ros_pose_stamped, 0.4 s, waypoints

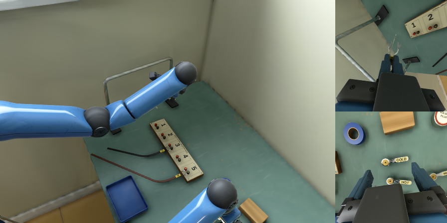R 596 -288 94, 29 -4 -96, -10 -100 1, 94. L 725 170 250, 17 57 -81, -77 -43 -47, 9. Camera 210 -399 888, 49 52 -70, 76 -64 5
right_pose: {position: {x: 0.5965, y: -0.2879, z: 0.0938}, orientation: {x: 0.988, y: -0.048, z: 0.149, w: 0.013}}
right_gripper: {position: 0.0940}
left_pose: {position: {x: 0.7245, y: 0.1697, z: 0.2502}, orientation: {x: -0.844, y: 0.436, z: 0.058, w: 0.306}}
left_gripper: {position: 0.0091}

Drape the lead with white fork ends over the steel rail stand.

right_pose: {position: {x: 0.5967, y: -0.2881, z: 0.0935}, orientation: {x: 0.988, y: -0.048, z: 0.149, w: 0.012}}
left_pose: {position: {x: 0.7505, y: 0.1686, z: 0.3651}, orientation: {x: -0.710, y: 0.543, z: 0.153, w: 0.421}}
left_gripper: {position: 0.0000}
